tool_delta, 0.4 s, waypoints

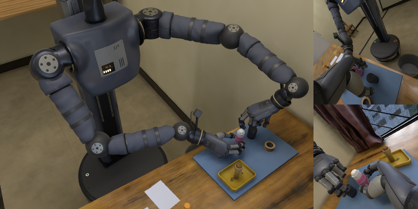R 264 860 719, 87 30 39, 40 0 -91, 26, tips 16 25 124, 24 65 126, 7 66 125, -10 43 56, -22 41 51. L 332 837 778, 0 100 1, 100 0 -4, 64, tips 15 -7 125, 24 -86 125, 7 -86 125, -10 -40 66, -22 -39 60. Base. Camera 914, -4 67 74, 100 5 0

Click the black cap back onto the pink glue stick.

R497501500500500500485t502536485i497481493m499483493r500499500l501499501 L499500522500500500485t500492500i500509500m500509500l500500500 B500500500
